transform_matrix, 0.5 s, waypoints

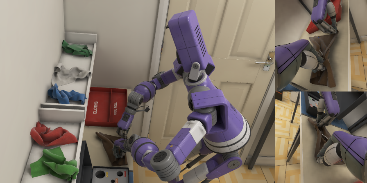R 403 -44 27, 1 -1 -100, 53 85 0, 0, tips 13 39 125, 19 49 125, 4 45 125, -12 47 122. L 422 102 30, 10 0 -100, -58 81 -5, 0, tips 14 -41 126, 23 -53 126, 4 -49 127, -13 -47 122. Base. Camera 472 1266 1305, -7 -80 -59, -100 1 9
right matrix: -0.851 0.525 0.010 0.403 0.525 0.851 -0.005 -0.044 -0.011 0.001 -1.000 0.027; gripper: 0.000; thumb: 0.013 0.039 0.125; index: 0.019 0.049 0.125; middle: 0.004 0.045 0.125; ring: -0.012 0.047 0.122
left matrix: -0.809 -0.579 0.099 0.422 -0.581 0.814 0.004 0.102 -0.083 -0.055 -0.995 0.030; gripper: 0.000; thumb: 0.014 -0.041 0.126; index: 0.023 -0.053 0.126; middle: 0.004 -0.049 0.127; ring: -0.013 -0.047 0.122
base: 0.000 0.000 0.000

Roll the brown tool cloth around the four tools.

right matrix: -0.851 0.525 0.005 0.401 0.525 0.851 -0.006 -0.044 -0.008 -0.002 -1.000 0.023; thumb: 0.016 0.058 0.118; index: 0.020 0.037 0.120; middle: 0.005 0.042 0.123
left matrix: -0.810 -0.579 0.096 0.420 -0.582 0.814 0.001 0.102 -0.079 -0.055 -0.995 0.028; thumb: 0.015 -0.056 0.122; index: 0.021 -0.043 0.123; middle: 0.005 -0.043 0.124
